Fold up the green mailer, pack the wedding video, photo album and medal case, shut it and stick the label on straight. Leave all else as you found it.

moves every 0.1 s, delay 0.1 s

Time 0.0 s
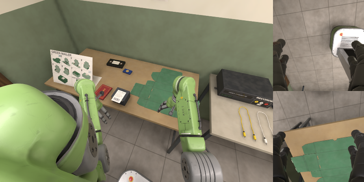C550 R552660338500600500414500551126t518426647i518574647m482574647r482426647e550614262 L440667341500600500586500449126t518574647i518426647m482426647r482574647e462625270

R500499499 L500499499
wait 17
R503500499501499499500 L501499498t500499500i500501500m500501500r500499500
R514500501503497495500t500506500i500494500m500494500r500506500 L503499498500503500500t500494500i500506500m500506500r500494500
R527499505505493491500t500512500i500489500m500489500r500511500 L506499499501507500500t500488500i500512500m500512500r500488500
R542497511507489485500t500511500i500489500m500489500r500511500e502501499 L510500500501511499500t500489500i500511500m500511500r500489500e500506501
R555495516509485479500t500509499i500490499m500490499r500510499e502499499 L512501502500514498500t500491500i500511500m500511500r500489500e500508503
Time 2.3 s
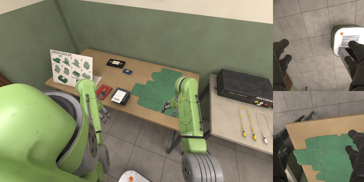C550 R561660340510599506411506544114t518435647i518565647m482565647r482435647e551614261 L442667341500600501582500443113t518565647i518435647m482435647r482565647e462625270

R564489518510482474500t500506500i500489500m500489500r500511500 L514501503500517499500t500494500i500511500m500511500r500489500
R567481520510480470500t500505500i500489500m500489500r500511500 L516501503501518499500t500495500i500511500m500511500r500489500
R566474519508480468500t500505500i500488500m500488500r500512500 L516501502501519498500t500495500i500511500m500511500r500489500
R562469518506481467500t500507499i500489497m500489497r500511497e506513493 L516501502501519498500t500493500i500511497m500511497r500489497e501496500
R556464516505481467500t500508500i500489493m500489493r500511493e506513492 L516501502501519498500t500492500i500511493m500511493r500489493e501494499
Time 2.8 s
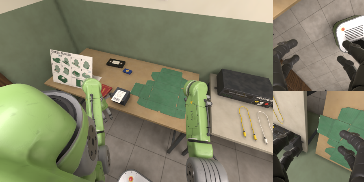C550 R596650352551581530414548516086t518446647i518548647m482548647r482452647e554616258 L450667343503600501558499419086t518554647i518452647m482452647r482548647e462627270

R550459514503481466500t500508500i500487486m500487486r500513486e506512491 L516501501501519498500t500492500i500512487m500512487r500488487e500496500
R544456512501482465500t500509497i500488487m500488487r500512487 L516501501501519498500t500491497i500512487m500512487r500488487
R538453511500483464500t500509493i500489491m500489491r500511491 L516501501501519499500t500491493i500511491m500511491r500489491
R529452510499484463500t500509490i500490497m500490497r500510497 L516501500501519499500t500491490i500510496m500510496r500490496
R522452508498485463500t500511487i500494499m500494499r500506499 L517501500501519498500t500489487i500509499m500509499r500491499
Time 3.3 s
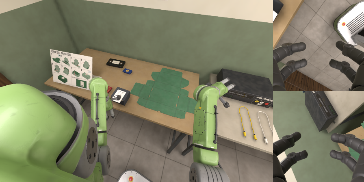C550 R621626360575538554458591494052t518460641i518529631m482529631r482471631e557621254 L459668345506600501525499403052t518539642i518471631m482471631r482529631e463626270

R514453506496485463500t500511491i500495500m500495500r500505500 L517502500501519498500t500490491i500505500m500505500r500494500
R508454505495486462500t500508495i500496500m500496500r500504500 L516501500502518498500t500492495i500504500m500504500
R501456504495487462500t500506499 L516501499502518498500t500494499i500502500m500502500
R494459503494488462500t500505500 L516501498501519498500t500495500
R488464501493489461500t500504500 L516501498501519498500t500494500
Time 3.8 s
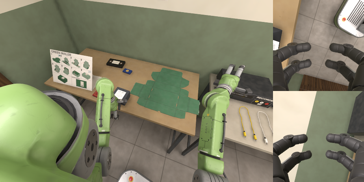C550 R626600365569493572528594482031t518474631i518521631m482521631r482479631e559625249 L468669345509600500490501401031t518526631i518479631m482479631r482521631e463627270

R483469501493489461500t500505498i500497498m500497498r500503498 L516501498502519498500
R478475500492489462500t500502500i500500499m500500499r500500499 L516501498502519498500
R474480498491490462500i500501500m500501500r500499500 L517501497501519498500
R471487497492490461500t500500501 L516501497501519498500
R469494496492490461500 L515501497502519498500
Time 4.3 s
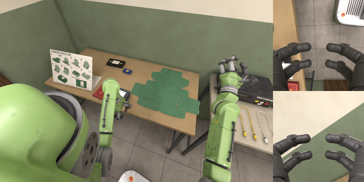C550 R614585366538466586586548481026t518479631i518521630m482521630r482479630e560624243 L478670344512599499455504411025t518521631i518479631m482479631r482521631e464629271

R467503495491490461500 L516500497502519498500
R467508493491490462500 L516500496502519498500
R467516491491490462500 L516501495502519498500
R467522489490489462500 L516501495502518498500
R470528486490489462500 L515501495501518497500
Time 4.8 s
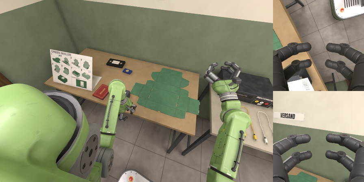C550 R595590363497470595597476496026t518479631i518521630m482521630r482479630e560626238 L487671342515599498426509433025t518521631i518479631m482479631r482521631e464630271

R472533483490488463500e501499492 L515501494501519497500
R475540480490487464500 L515500494502519498500
R479543477490486464500 L516500494502519498500
R483548473489486464500 L515501494502519497500
R488550469488485465500 L515500494502519497500
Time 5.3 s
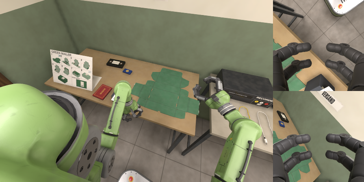C550 R580613353465503593557422524026t518479631i518521630m482521630r482479630e560628233 L495672340517598495408514464025t518521631i518479631m482479631r482521631e465632272

R493552464488484467500 L515500493502518497500
R497552461487483467500 L515500492502518497500
R502552456486482468500 L514501492502519497500
R506550452486481470500 L514501492503519498500
R511549447485480471500 L514500492503519497500
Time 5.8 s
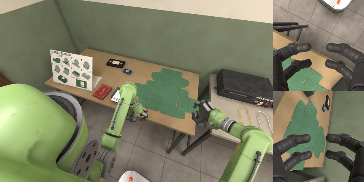C550 R578643331454549574492415551026t518479631i518521630m482521630r482479630e558629228 L504673336520598492402520500025t518521631i518479631m482479631r482521631e465633272

R515546444483479472500 L514500491502519497500
R519542440482478474500 L514500491502518497500
R523537438482478475500 L513500491502518497500
R524530440482480478500 L512500491502517497500
R522522444483482482500 L511500492502515497500e501499500
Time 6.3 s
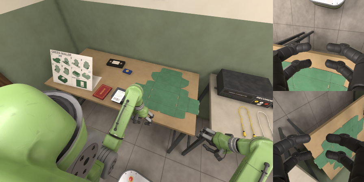C550 R589667299466587537435450557026t518479631i518521630m482521630r482479630e556629223 L511673331521597489409524535025t518521631i518479631m482479631r482521631e466635272

R519514455486485487500 L508500494501512498500e501498500
R513509468489489491500 L505500495501508499500e501499500
R507505483493494495500 L502500497501504499500
hold
hold
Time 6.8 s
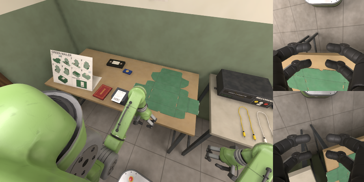C550 R597674281477596514417474549026t518479631i518521630m482521630r482479630e555629221 L515674329522597487417525549025t518521631i518479631m482479631r482521631e466635272

hold
R499499499
hold
hold
L499499499
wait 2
L500499499
B505502502
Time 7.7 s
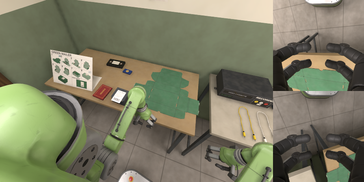C550 R597674280477597513417474549026t518479631i518521630m482521630r482479630e555629221 L515673329522597487417526549025t518521631i518479631m482479631r482521631e466635272

B514505505
B525509508
B534513511
B542516514
B548518516
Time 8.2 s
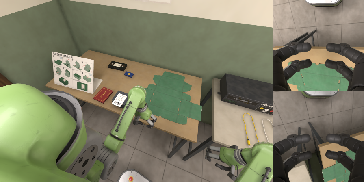C550 R597674282477596514417474549026t518479631i518521630m482521630r482479630e555629221 L515673330522597488417525549025t518521631i518479631m482479631r482521631e466635272

B552520518
B554521519
B555521519
B553521518
B550520517
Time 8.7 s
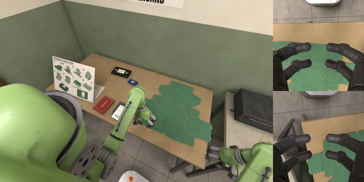C550 R597674281477597513417474549026t518479631i518521630m482521630r482479630e554629218 L515673329522597487417525549025t518521631i518479631m482479631r482521631e466635269

B545517515
B538514513
B529511510
B520507507
B511503504
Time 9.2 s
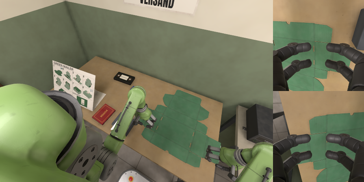C550 R596674279478597513417474549026t518479631i518521630m482521630r482479630e554629218 L514674328522597487417526549025t518521631i518479631m482479631r482521631e466635268

hold
hold
hold
hold
hold
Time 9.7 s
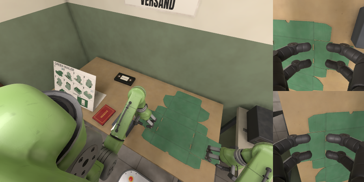C550 R596674281477596513417474549026t518479631i518521630m482521630r482479630e555629222 L515673329522597488417525549025t518521631i518479631m482479631r482521631e466635272

hold
hold
hold
hold
hold
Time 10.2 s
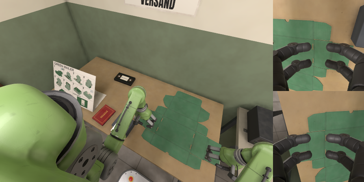C550 R596674280477597513417474549026t518479631i518521630m482521630r482479630e555629221 L515673329522597487417526549025t518521631i518479631m482479631r482521631e466635271

R500502499 L500502499
R500509500e500509500 L500509500e500509501
R500517500e500517500 L499518500e500517500
R499523500e500522500 L499524500e500522499
R499524499e500523500 L499524499e500523500
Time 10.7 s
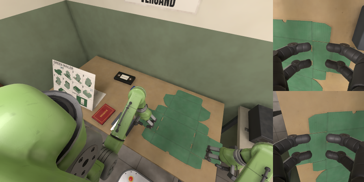C550 R597675281477597513417474549026t518479631i518521630m482521630r482479630e555628221 L515675329522597487417526549025t518521631i518479631m482479631r482521631e466634272

R499523499e500523500 L499522499e500523500
R499520499e500522500 L499520499e500522500
R499515499e501519501 L500515499e501519501
hold
hold
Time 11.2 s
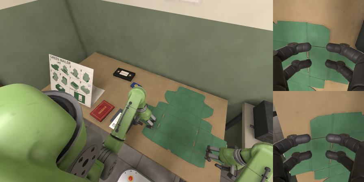C550 R596674281477597513417474549026t518479631i518521630m482521630r482479630e555629221 L515674329522597487417526549025t518521631i518479631m482479631r482521631e466635272

hold
hold
hold
R499508500 L499508500
R499518500 L499518500
R498526500 L499527500
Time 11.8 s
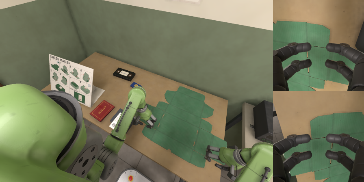C550 R597676281477597513417474549026t518479631i518521630m482521630r482479630e555630222 L515675329522597487417526549025t518521631i518479631m482479631r482521631e466636272

R498531501 L498532500500500500500
R498531500 L498531501
R498527500 L498528500500501500500
R498521500 L499522499
R497516500 L500516499
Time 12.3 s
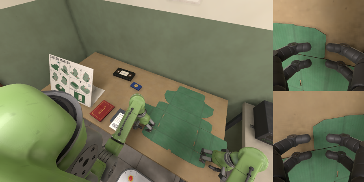C550 R596691281477596513417474549026t518479631i518521630m482521630r482479630e554636221 L514691329522597486417526550025t518521631i518479631m482479631r482521631e465642270

R496509502 L503508497
R494502503 L506502495
R491502504 L507502494t500501500
R491502504 L507502495
R493501503 L505501496
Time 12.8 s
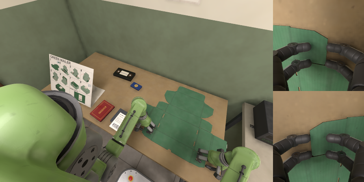C550 R594695283478597513417475549027t518478630i518521630m482521630r482479630e553638221 L516695329521597487417525550026t518522631i518479631m482479631r482522631e466642270

R495501502t500503500r500502500 L504501497t500498500r500497500
R496500501501500502500r500504499 L503500497498500498500t500496499r500496499
R496498501502501503500t500505498i500498499m500498499 L503498497498500496500t500495499r500495499
R496496501503501504500t500508497i500494498m500494498r500507497 L503496497498500496500t500496499i500501500m500501500r500497499
R496494501503500504500t500510496i500491496m500491496r500511495 L503493497497500496500t500494498i500505498m500505498r500494497
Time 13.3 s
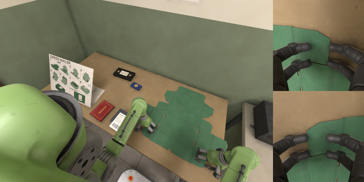C550 R593695283477596513417473549030t518474632i518521630m482521630r482475631e553637220 L517695328523596486417527550030t518525632i518479631m482479631r482525632e465642270

R496491501503500504500t500511496i500492497m500492497r500512495 L503491497497500495500t500492496i500508496m500508496r500490495
R495490502503500505500i500496498m500496498 L504490497497500494500t500490496r500488495
R493489503504500507500t500507498i500500501m500500501r500507497 L506488496496500493500
R491488504504500508500t500504499i500504502m500504502r500504499 L508487495496500492500t500494498i500499501m500499501r500492498
R489488505505500509500t500503500i500505502m500505502r500502500 L510486493495500491500
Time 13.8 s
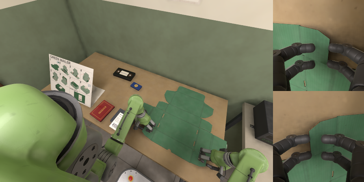C550 R593689283470594518419465548018t518479629i518512627m482512627r482479629e554635221 L517690328530593482420536548021t518524630i518487627m482487627r482524630e466641271

R488487506506501510500t500502501r500501501 L512485492494500490500r500494499
R485487507507501512500t500501501i500503501m500503501r500500501 L515486490492500489500t500497501i500498501m500498501r500496500
R482487509507500512500t500501502r500501502 L518487488492500489500t500498502i500497501m500497501
R479490511504500509500i500502501m500502501r500500502 L520490486494500492500i500497501m500497501r500500503
R476493512502500505500i500502501m500502501r500498503 L522494485497500496500i500497501m500497501
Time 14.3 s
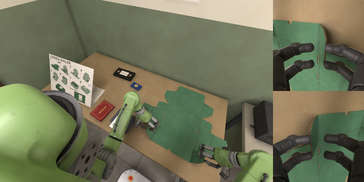C550 R588680287455585528427447543021t518481627i518518629m482518629r482481627e556632222 L523680325546585473427553543018t518518627i518484629m482484629r482518626e466639272

R475498514 L523498485t500503504e501504497
R475502514 L523501485i500498501m500498501r500504504e501505498
R475505513i500499500m500499500e496503498 L524503486t500502502i500502500m500502500e501505498
R478505512t500498502i500502501m500502501 L522505486i500502500m500502500
R480509510 L519509487
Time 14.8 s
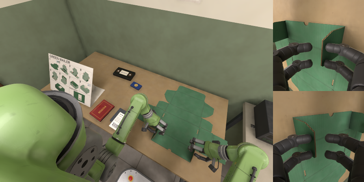C550 R575677294451582529429443542023t518480630i518519630m482519630r482479630e552631220 L535677317548583471429556542022t518520630i518481630m482481630r482519630e466639270

R482513509t500498501 L516512488500500499500t500501500i500497500m500497500
R485515507 L513515490
R488516506 L511516493i500497501m500497501r500501501
R492514504 L507515495i500498501m500498501
R495512502 L504512496r500502501
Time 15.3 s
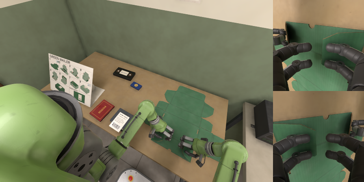C550 R566685299451582529429443542026t518478631i518521631m482521631r482479630e551634219 L544685312549582471429557542024t518520630i518480630m482480630r482520630e466641270

R496509501 L502509497
R497507501 L501507498t500501501r500501500
hold
hold
R500496499500500500500t500500501 L499496500
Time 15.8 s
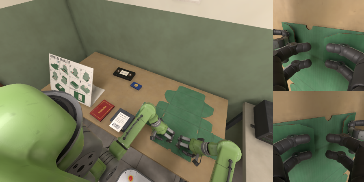C550 R565688300452583529429444542026t518479630i518521631m482521631r482479630e551635220 L546688312549582471429557542025t518520630i518479631m482479631r482521631e467642271

R502486498500500499500 L497486501500500501500
R508476495499500497500 L491476505502500503500t500501501
R513472491497500496500 L486472507503500505500
R517472488496500494500e503492503 L482472509504500506500
R519473487496500493500 L480473511505500507500t500500499
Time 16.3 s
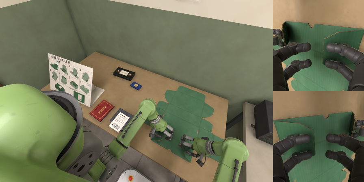C550 R568680298455585527427448544026t518479631i518521631m482521631r482479630e551632219 L542680313545585473427552543026t518521631i518479631m482479631r482521631e467640270

R520475489496500493500 L480475512504501508500
R520479492495500493500 L483478514504501507500
R522486500496500494500 L489486520503500506500e509494514
R526493508497499496500 L494494527502500505500
R533499515498500497500 L498499536502500504500
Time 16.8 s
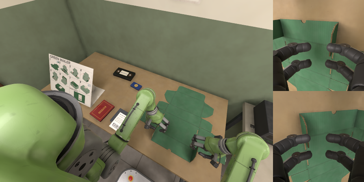C550 R580669294467592520421461547026t518479631i518521631m482521631r482479630e554628222 L533669322534592480421539547026t518521630i518479631m482479631r482521631e469635275

R538501520498500496500 L500501543502500504500
R542502523498500495500 L500502548503500504500
R544502525498500495500t500500499 L500502550503500504500
R543505527498500496500 L502505550503500503500
R540509529499500496500 L506509549503500503500
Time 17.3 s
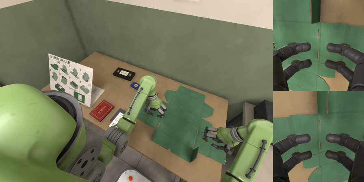C550 R601669304472595516419468549026t518479631i518521631m482521631r482479630e568625238 L532669345527595483419532549026t518521630i518479631m482479631r482521631e478631292

R535514532499500496500 L512514546503499503500
R530519534 L516518542
R524519532500501497500 L516519536
R518517527 L514517529502500500500
R511513520 L511513520
